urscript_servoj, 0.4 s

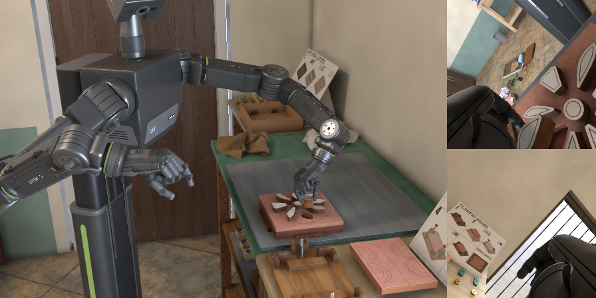R joints -46 56 74 120 108 -53 -26, 391 -451 368, 54 20 -82, 77 28 57, 19, tips 12 17 104, 13 62 105, 5 36 62, -8 34 55, -18 33 50. L joints 79 26 -100 67 126 -72 -119, 528 79 103, 17 -17 -97, 80 60 3, 14, tips 13 -21 104, 13 -56 105, 5 -37 53, -9 -35 47, -18 -35 43. Torso joints 787. Base. Camera 803 -1265 811, -34 86 -38, 93 35 -3
servoj([-0.8054, 0.9809, 1.2829, 2.0923, 1.8818, -0.9187, -0.4513]) # right
rq_move(194) # right
set_thumb([0.012, 0.017, 0.104]) # right
set_index([0.013, 0.062, 0.105]) # right
set_middle([0.005, 0.036, 0.062]) # right
set_ring([-0.008, 0.034, 0.055]) # right
set_little([-0.018, 0.033, 0.050]) # right
servoj([1.3844, 0.4617, -1.7436, 1.1609, 2.2010, -1.2567, -2.0711]) # left
rq_move(212) # left
set_thumb([0.013, -0.021, 0.104]) # left
set_index([0.013, -0.056, 0.105]) # left
set_middle([0.005, -0.037, 0.053]) # left
set_ring([-0.009, -0.035, 0.047]) # left
set_little([-0.018, -0.035, 0.043]) # left
set_torso([0.787])
set_base([0.000, 0.000, 0.0000])

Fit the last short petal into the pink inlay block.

set_thumb([0.013, 0.017, 0.104]) # right
set_index([0.012, 0.062, 0.105]) # right
servoj([1.3287, 0.3866, -1.7311, 1.0289, 2.1993, -1.3156, -2.2234]) # left
rq_move(255) # left
set_thumb([0.014, -0.032, 0.101]) # left
set_index([0.015, -0.045, 0.102]) # left
set_middle([0.005, -0.038, 0.053]) # left
set_little([-0.018, -0.035, 0.042]) # left
set_base([0.000, 0.000, -0.0005])
